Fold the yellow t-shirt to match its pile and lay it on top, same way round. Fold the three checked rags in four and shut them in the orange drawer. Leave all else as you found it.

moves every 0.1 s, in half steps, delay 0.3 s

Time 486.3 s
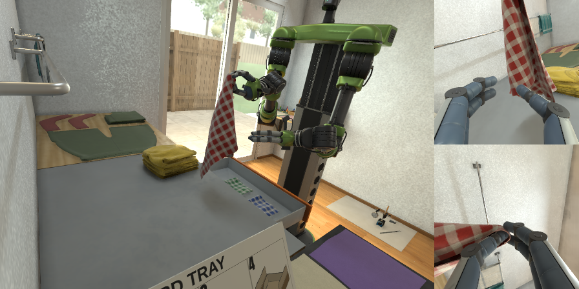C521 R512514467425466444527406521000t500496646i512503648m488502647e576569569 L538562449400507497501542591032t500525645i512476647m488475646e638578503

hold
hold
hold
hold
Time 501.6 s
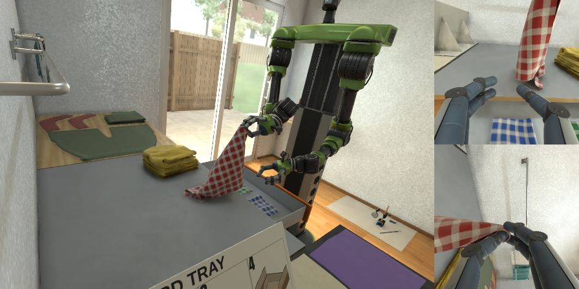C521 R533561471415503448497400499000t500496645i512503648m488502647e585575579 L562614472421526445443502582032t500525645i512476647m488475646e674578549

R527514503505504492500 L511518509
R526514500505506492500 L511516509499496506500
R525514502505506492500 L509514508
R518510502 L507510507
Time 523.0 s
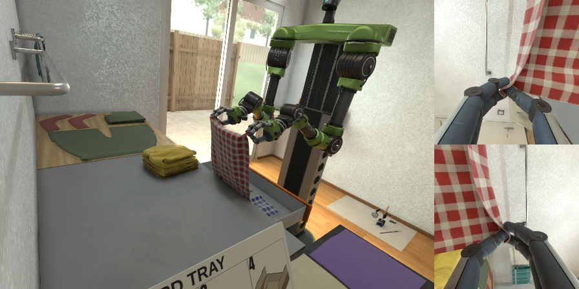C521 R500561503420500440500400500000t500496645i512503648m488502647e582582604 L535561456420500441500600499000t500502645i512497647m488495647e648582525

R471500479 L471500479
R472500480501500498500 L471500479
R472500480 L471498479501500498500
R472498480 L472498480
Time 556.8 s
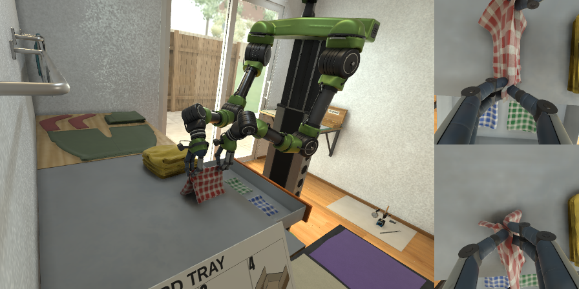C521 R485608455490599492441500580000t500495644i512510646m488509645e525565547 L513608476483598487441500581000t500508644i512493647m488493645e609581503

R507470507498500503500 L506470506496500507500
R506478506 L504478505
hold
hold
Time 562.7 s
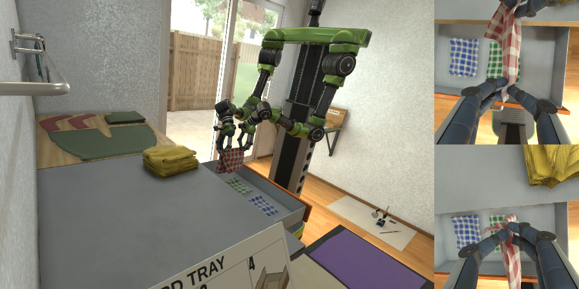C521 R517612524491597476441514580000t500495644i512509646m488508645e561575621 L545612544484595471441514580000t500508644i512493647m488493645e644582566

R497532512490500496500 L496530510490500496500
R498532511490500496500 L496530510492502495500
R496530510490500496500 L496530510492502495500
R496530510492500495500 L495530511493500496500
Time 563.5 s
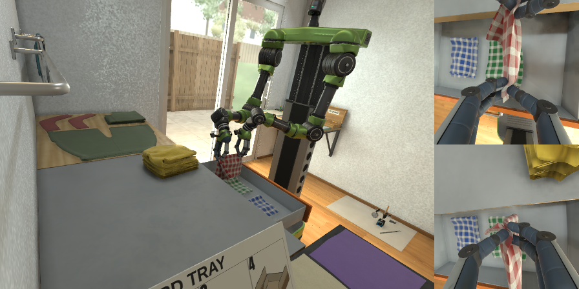C521 R515623527495594466442525578000t500496644i512509645m488508645e562577627 L543623547490592462443526578000t500507644i512493647m488493645e643582567

R494526510495500497500 L494524510495500497500
R494526510495500497500 L495526511495500497500
R494526510495502497500 L495526511495500497500
R495524511495502497500 L495526511495500497500
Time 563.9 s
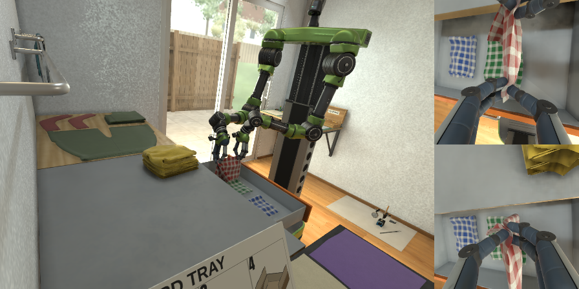C521 R514628528498593463443529577000t500496644i512509645m488508645e562577628 L542628549492591459443530577000t500507644i512493647m488493645e642582567

R495524511495500497500 L495524511495500497500
R493522515 L493520515
R489520517 L489518517
R488516519 L488516519
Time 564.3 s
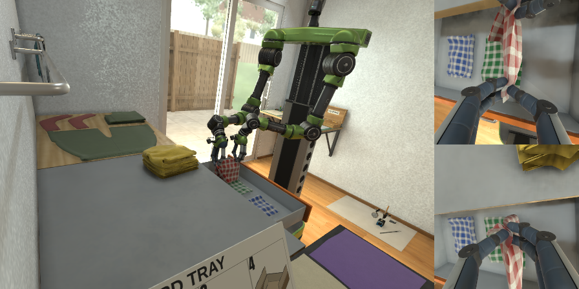C521 R513633530499592460444533576000t500496644i512509645m488508645e561578629 L541633551494590456444533576000t500507644i512493647m488493645e640582568

R488514519 L488516519
R488514519 L488516519
R488514519 L488514519
R488514519 L488514519
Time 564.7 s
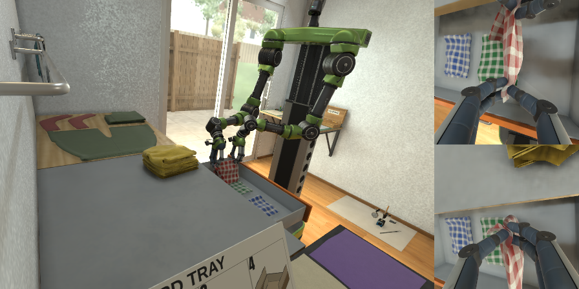C521 R511636532500591459444534576000t500496644i512509645m488508645e561578630 L539636553495589455444535575000t500507644i512493647m488493645e638581568

R489516517 L488514519
R489516517 L488514519502500501500
R489516517502500501500 L491516518503500502500
R489514517502500504500 L489516517
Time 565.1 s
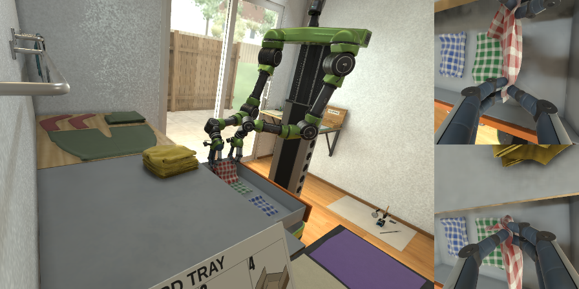C521 R509639536500591459444534576000t500496644i512509645m488508645e560578631 L537639556495589455444535575000t500507644i512493647m488493645e636581568

R489514517504500505500 L490516515502500504500
R489516517 L489514517504500505500
R489516517505500503500 L489514517
R489516517 L489516517505502503500
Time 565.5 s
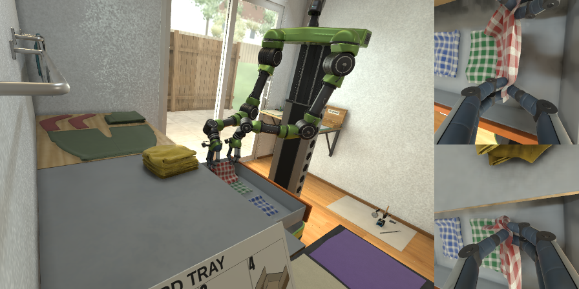C521 R507642538499592460444533576000t500496644i512509645m488508645e560578631 L535642559494590456444533576000t500507644i512493647m488493645e634580569

R489514517505500503500 L489516517
R490516515505500503500 L492518516505500503500
R491518514506500506500 L493518515506500506500
R493518512507500507500 L494518513507500507500
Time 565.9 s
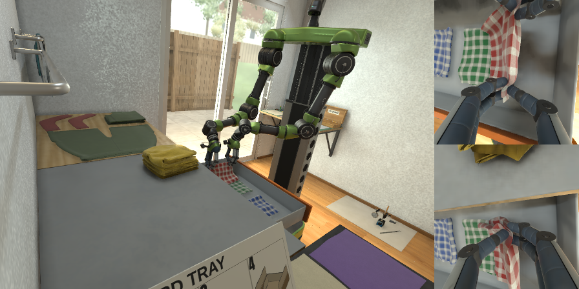C521 R505645541498593462443530577000t500496644i512509645m488508645e559577631 L533645562492591458443530577000t500507644i512493647m488493645e633580569

R493518512507500507500 L493518512507500507500
R494518510508500505500 L494518510508500505500
R494518510508500505500t500527482 L494518510508500505500
R495512508 L496512510
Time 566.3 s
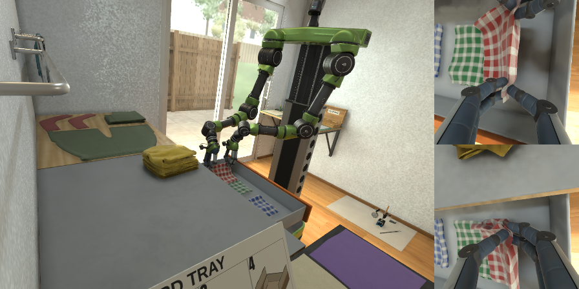C521 R503648544495594466442526578000t500496644i512509645m488508645e558577631 L531648564490592461443526578000t500507644i512493647m488493645e633580569

L499506506
hold
hold
hold
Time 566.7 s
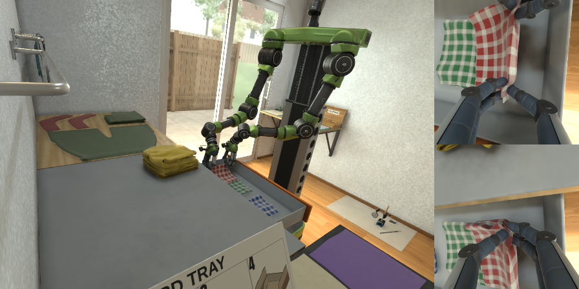C521 R501651545493595469442521579000t500496644i512509645m488508645e558577631 L530651566487593465442522578000t500507644i512493647m488493645e632580569

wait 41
R500500504502502504500 L498498503504500505500
R496500507506502506500 L495498508506500506500
R496500507 L496498507506500506500
R498498503502500504500 L499500506
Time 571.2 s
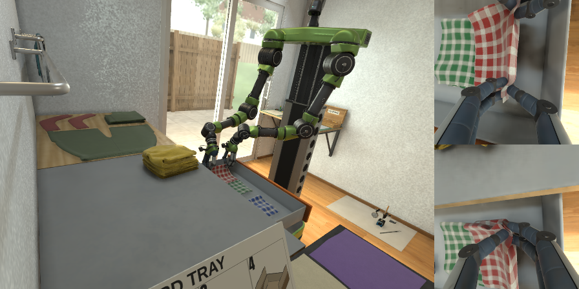C521 R501651546492595470442520579000t500495644i512509645m488508645e558577631 L529651566487593466442521579000t500507644i512493647m488493645e632580569

hold
hold
R502498501 L502498501
hold
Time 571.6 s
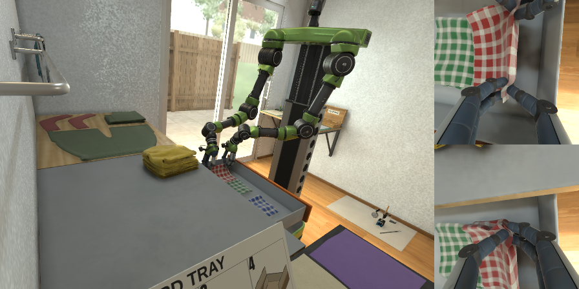C521 R500651546490595472442517579000t500495644i512509645m488508645e558577631 L529651567485594468441517579000t500507644i512493647m488493645e633580569

Rt500524484i500480490m500481490 Lt500476485i500524487m500518490
Rt500509494i500492496m500493496 Lt500490494i500510494m500506496
Rt500491500i500505500m500506500 Lt500507500i500494498m500492500
Rt500484502i500510501m500511501 Lt500513502i500488499m500488501
Rt500482502i500512501m500513502 Lt500515503i500486500m500487502
Rt500488502i500509501m500509502 Li500489501
Rt500496501i500503501m500503501 Lt500504501i500496501m500496501
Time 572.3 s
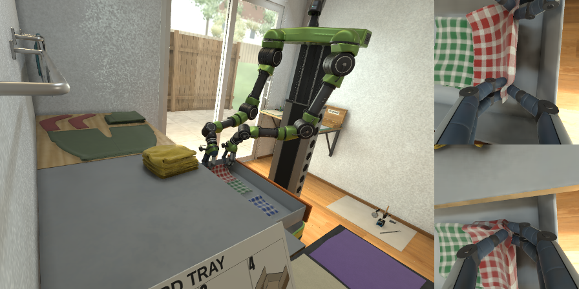C521 R500651547490595472442517579006t500489644i512512645m488512645e559577631 L529651567485594468441517579006t500512643i512489646m488488645e633580569

Lt500499500
Rt500501500i500499500 Lt500499500i500501500m500501500
Rt500501500 Lt500499500
hold
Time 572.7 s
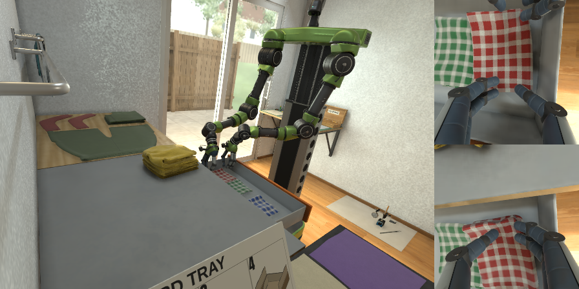C521 R500651547490595472442517579024t500479646i512519647m488520647e559577631 L529651567484594468441517579023t500521646i512480647m488480647e633580569

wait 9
R503498499 L503500499
hold
hold
R501490503 L502490501
R498480503 L500482504
R497474505 L499476506501500498500
R497472508501498498500 L497474508
R497474508 L496472507
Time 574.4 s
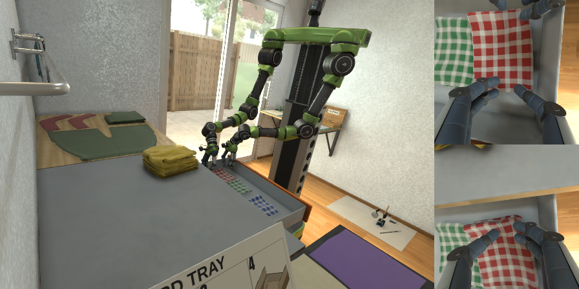C521 R500650547490595472442517579023t500479646i512519646m488520647e559577631 L528650567484594468441517579023t500521646i512480647m488481647e633580569

R497472508502500501500 L499472506502500501500
R499472506503500502500 L499474506
R500472507 L499474506503500502500
R500474507503500502500 L499474506503500502500
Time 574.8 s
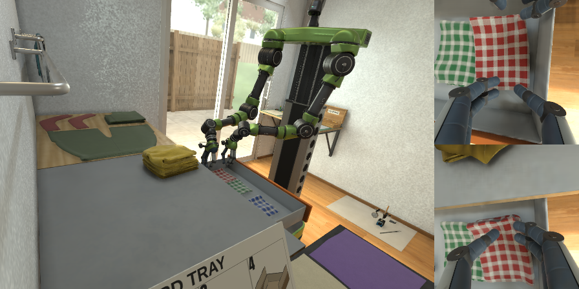C521 R499646548491596472441517579023t500479646i512519646m488520647e559578632 L528646569485594469442517579023t500521646i512480647m488481647e632580569

R499474506 L499472506
R499474506 L500472507503500502500
R499472506503500502500 L500472507
R502470504 L504472505502500504500
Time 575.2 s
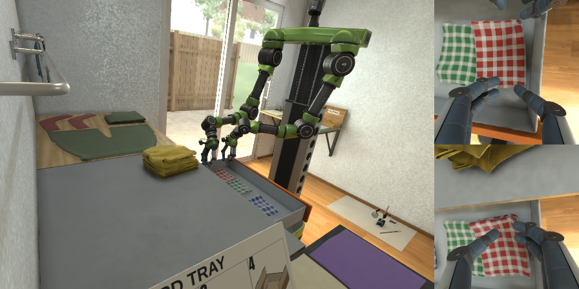C521 R499641549489596474441515579023t500479646i512519646m488520647e560578633 L527641570484594470441515580023t500521646i512480647m488481647e633580569

R504468500504500505500 L508470503504500505500
R508468498504500505500 L512470500504500505500
R509468496506500506500 L513468499504500505500
R509468494 L513470499504500505500
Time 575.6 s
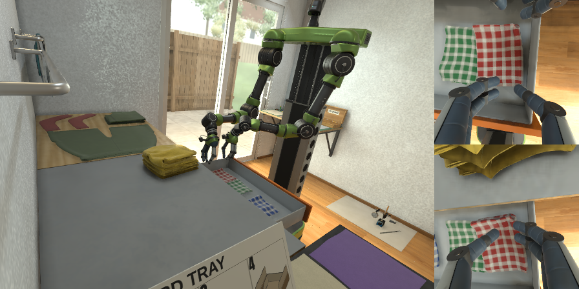C521 R499637550488596475441513580023t500479646i512519646m488520647e561578633 L527637571482594472441513580023t500521646i512480647m488481647e634580569

R508470495506500506500 L513470499504500505500
R508470495 L512470500506500506500
R509470496506500506500 L512468500
R509470496505500503500 L513470499505500503500
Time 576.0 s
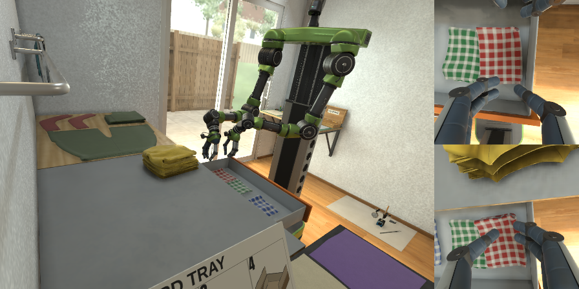C521 R500632549485596478441509580023t500479646i512519646m488520647e562579633 L529632570480595474441509580023t500521646i512480647m488481647e637581569

R509468496507500504500 L513470499505500503500
R508468495504500505500 L511470497506500506500
R508468495504500505500 L512468500506500506500
R509470496504500505500 L512468500504500505500
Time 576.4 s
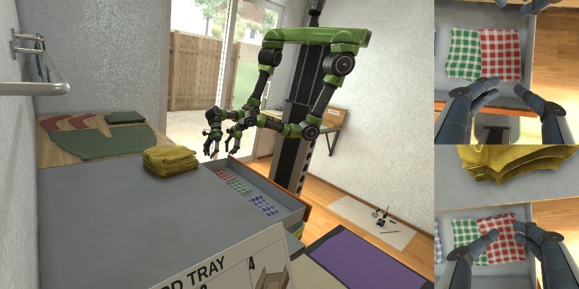C521 R501627548483597481441505580023t500479646i512519646m488520647e562579633 L531627570477595477441505580023t500521646i512480647m488481647e640581568

R509470496506500506500 L513470499505500503500
R506478499 L510480499503500502500
hold
hold
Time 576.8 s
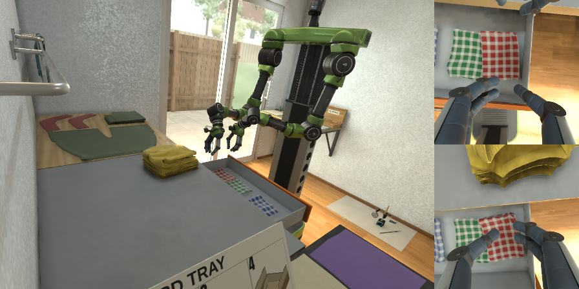C521 R502622548480597484440501580023t500479646i512519646m488520647e563579632 L532622570475595480441501581023t500521646i512480647m488481647e643582568

hold
R497498519499498502500t500496500i500504500m500504500 L514502504493506503500t500495500i500504500m500504500
R492496540497494505500t500488500i500513500m500512500 L529506506490512505500t500494500i500505500m500505500
R488496556496492510500t500482500i500518500m500518500 L541508509486518508500i500505500m500505500
R485494561496492510500 L545510512484518507500t500494500i500505500m500505500
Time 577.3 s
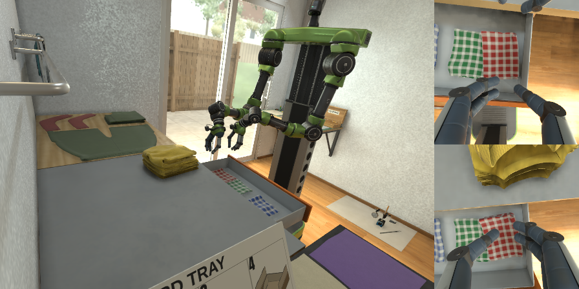C521 R502620547479597485440500580023t500479646i512519646m488520647e563579632 L533621570474595481441500581023t500521646i512480647m488481647e644582568

R485494561496492510500 L545510512483518508500t500494500i500505500m500505500
R482496562496492510500i500504500 L544510509484518507500t500494500i500505500m500505500
R482498562496492510500 L544512509484520507500t500494500i500505500m500505500
R485496561496492510500 L544512509484520507500t500494500i500505500m500505500
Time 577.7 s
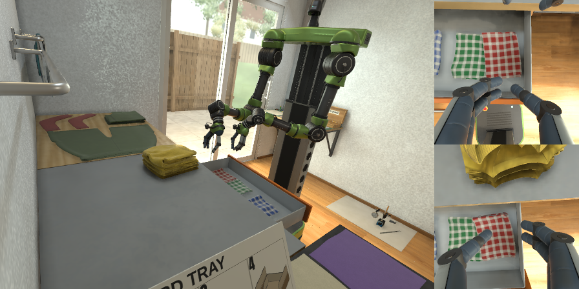C521 R500620556475595482437499578056t500463646i512535647m488536647e566580638 L539622571469592476449505586010t500514646i512486647m488486647e652583568

R488496561496492510500 L546518510484520507500i500505500m500505500
R491498560497492512500 L547522508481520507500t500499500i500503500m500502500
R492500558497492512500 L550526508480520506500t500491496i500507497m500507497
R492500558497492512500 L550530508478520505500t500483490i500513493m500514493
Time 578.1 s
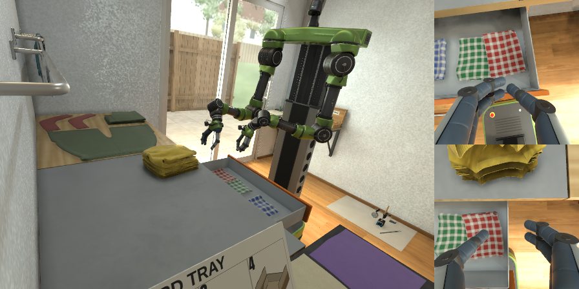C521 R497619566471593478434497575060t500461646i512538647m488538647e570581643 L546624573462588472458511590000t500507646i512491647m488492647e662582568

R493498557498492511500 L550530508479520503500t500473482i500522488m500522488
R492500558498492511500 L550530508481520504500t500479486i500517491m500517491
R492500558498492511500 L550530508480518506500t500487493i500511495m500511495
R493500557498492511500 L547530508480518506500t500495497i500504498m500505498
